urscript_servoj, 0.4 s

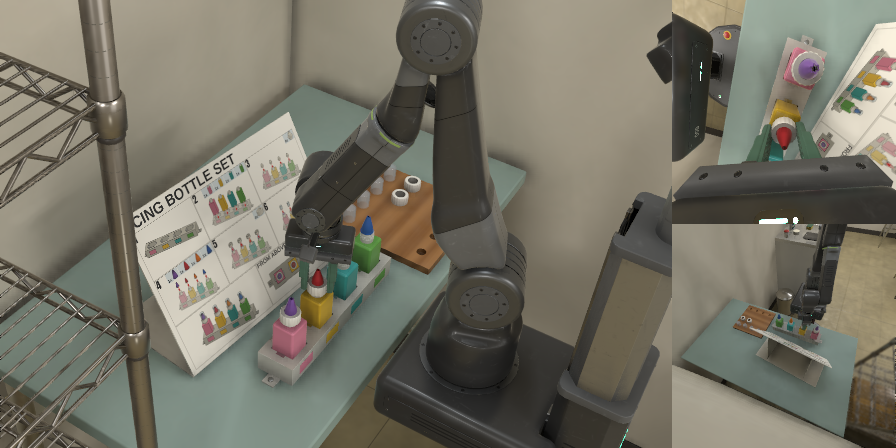R joints -19 24 125 0 32 87, 340 29 124, 0 0 -100, 92 38 -1, 34. Torso joints 487. Base. Camera -210 1024 1242, 35 -67 -65, -86 -51 6
servoj([-0.3397, 0.4177, 2.1751, -0.0051, 0.5541, 1.5206])
rq_move(177)
set_torso([0.487])
set_base([0.000, 0.000, 0.0000])

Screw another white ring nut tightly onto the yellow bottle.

servoj([-0.3408, 0.4158, 2.1820, -0.0060, 0.5421, 2.3472])
rq_move(200)
set_base([0.000, 0.000, 0.0001])
